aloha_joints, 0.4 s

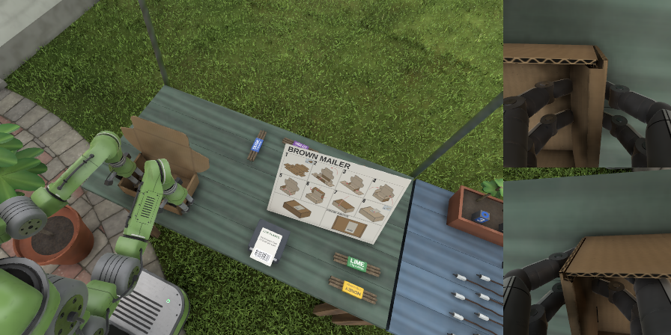R joints -13 -18 64 52 34 -124 -35, 473 -147 26, 1 -16 -99, 0 99 -16, 3, tips 18 -11 143, 18 8 142, -18 10 143, -18 -9 144. L joints -14 -12 56 56 44 -125 -29, 484 95 27, 1 -1 -100, -5 100 -1, 20, tips 18 15 144, 18 -21 145, -18 -21 145, -18 15 144. Torso joints 791. Base. Camera 201 -523 1079, 45 17 -88, 42 -91 3
[-0.243, -0.208, 0.981, 0.982, 0.768, -2.174, -0.511, 0.16, 0.018, 0.015, 0.144, 0.018, -0.021, 0.145, -0.018, -0.021, 0.145, -0.018, 0.015, 0.144, -0.231, -0.308, 1.119, 0.901, 0.593, -2.166, -0.610, 0.02, 0.018, -0.011, 0.143, 0.018, 0.008, 0.142, -0.018, 0.010, 0.143, -0.018, -0.009, 0.144, 0.791, 0.000, 0.000, 0.000]

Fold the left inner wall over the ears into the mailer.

[-0.239, -0.201, 0.968, 0.977, 0.757, -2.164, -0.521, 0.00, 0.018, 0.007, 0.141, 0.018, -0.003, 0.138, -0.018, -0.003, 0.138, -0.018, 0.000, 0.138, -0.232, -0.300, 1.108, 0.889, 0.588, -2.166, -0.612, 0.00, 0.018, 0.014, 0.127, 0.017, -0.020, 0.127, -0.019, -0.018, 0.129, -0.019, 0.027, 0.118, 0.790, 0.000, 0.000, 0.000]
